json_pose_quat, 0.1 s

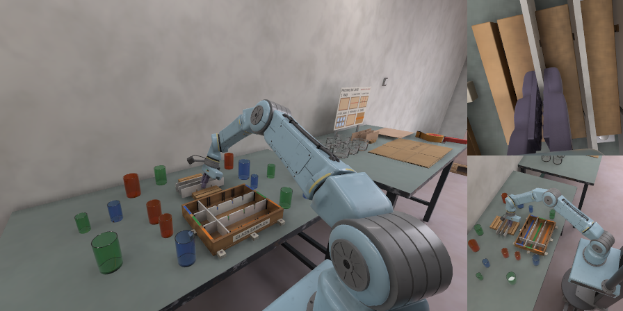R 719 -38 41, 0 46 -89, 100 1 1, 3. Base. Camera -4 315 476, 76 -54 -35, -58 -82 1
{"arm": {"position": [0.719, -0.038, 0.041], "rotation": [0.164, -0.684, -0.690, -0.168], "gripper": 0.003}, "base": [0.000, 0.000, 0.000]}

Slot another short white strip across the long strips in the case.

{"arm": {"position": [0.719, -0.039, 0.058], "rotation": [0.165, -0.680, -0.695, -0.167], "gripper": 0.000}}
